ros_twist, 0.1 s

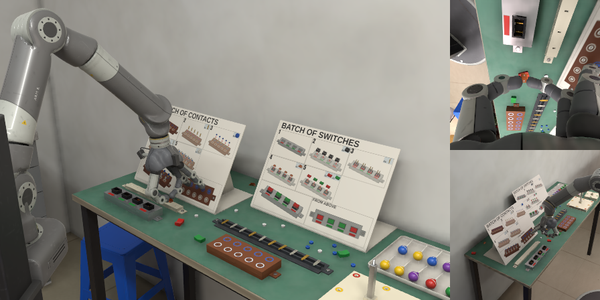R 461 -297 77, -2 -11 -99, 82 -57 4, 6, tips 0 -17 158, 30 115 165, 0 13 160, -30 116 164. Base. Camera -936 -588 760, 93 8 -35, 8 -100 -1

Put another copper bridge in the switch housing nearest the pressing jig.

twist: {linear: {x: 0.093, y: 0.173, z: -0.010}, angular: {x: 0.01, y: 0.00, z: -0.13}}
gripper: {position: 0.000}
thumb: {thumb_x: 0.000, thumb_y: 0.000, thumb_z: 0.000}
index: {index_x: 0.000, index_y: 0.000, index_z: 0.000}
middle: {middle_x: 0.000, middle_y: 0.000, middle_z: 0.000}
ring: {ring_x: 0.000, ring_y: 0.000, ring_z: 0.000}
cmd_vel: {linear: {x: 0.000, y: 0.000}, angular: {z: 0.00}}
